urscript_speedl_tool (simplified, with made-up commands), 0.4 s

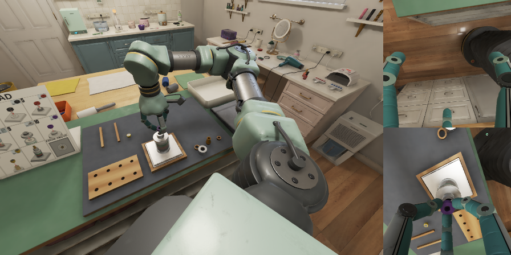R -117 382 381, 2 100 1, -47 2 -88, 19, tips 0 -17 146, 16 9 146, -15 8 146. L -490 291 -139, 0 100 0, 63 0 77, 142, tips 0 82 147, 71 -41 147, -71 -41 147. Base. Head -51 45. Camera 552, 0 71 71, 100 0 0

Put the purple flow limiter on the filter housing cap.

right: speedl(in_tool([0.000, 0.001, 0.001, 0.00, 0.00, 0.00]), a=5)
right: rq_move(248)
right: set_thumb([0.000, 0.000, 0.000])
right: set_index([0.000, 0.000, 0.000])
right: set_middle([0.000, 0.000, 0.000])
left: speedl(in_tool([-0.001, 0.000, 0.000, 0.00, 0.00, 0.00]), a=5)
left: rq_move(0)
left: set_thumb([0.000, 0.000, 0.000])
left: set_index([0.000, 0.000, 0.000])
left: set_middle([0.000, 0.000, 0.000])
set_base([0.000, 0.000, 0.000])
set_head([0.00, 0.00])
